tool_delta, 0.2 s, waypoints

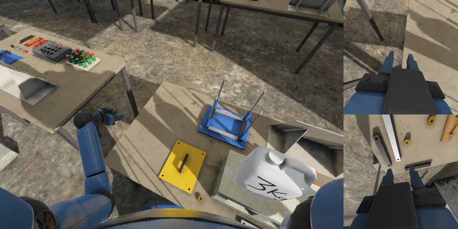R 702 651 -118, 24 97 -5, 45 -7 89, 46. L -291 682 487, 28 71 64, 89 7 -46, 38. Base. Head 0 54. Camera 830, 0 81 58, 100 0 0

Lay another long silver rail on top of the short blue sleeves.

R531496529503510499500 L500500500 B500500500
